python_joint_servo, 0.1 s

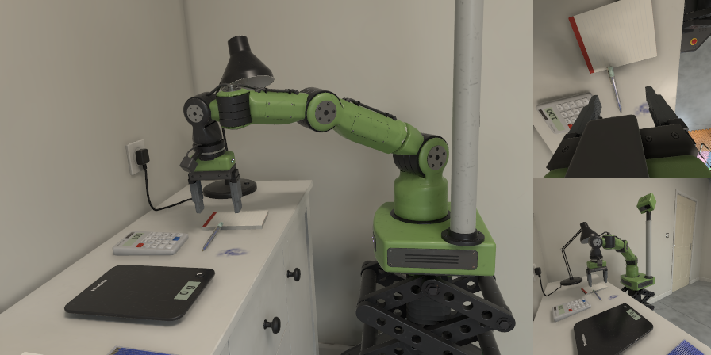R joints -39 57 -6 36 41 90 82, 472 260 78, 0 -10 -100, -100 -3 0, 80. Torso joints 53. Camera 94 1162 394, 27 -93 -26, -96 -25 -8
arm.servo_j([-0.673, 0.991, -0.096, 0.634, 0.723, 1.572, 1.432])
arm.gripper.move(0.080)
torso.move(0.053)

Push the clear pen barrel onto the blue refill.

finish()
